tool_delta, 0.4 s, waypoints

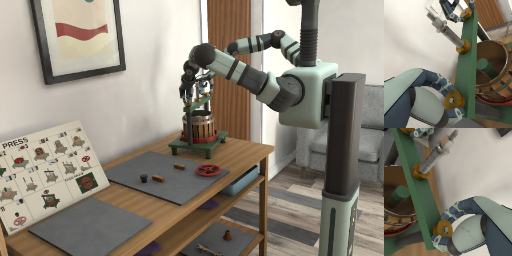R 57 373 1800, 1 100 0, -99 1 -10, 27, tips 14 21 104, 20 58 105, 5 62 105, -9 34 54. L -35 372 1587, 1 100 0, 37 0 -93, 28, tips 12 -20 104, 20 -60 105, 5 -61 105, -8 -34 54. Base. Camera 643, -1 30 95, 100 5 0

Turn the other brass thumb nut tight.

R500501499500500530479t504537482i498481494m499478492r500500497 L500501500500500531484t505463483i497521493m500520492r500500497 B500500500
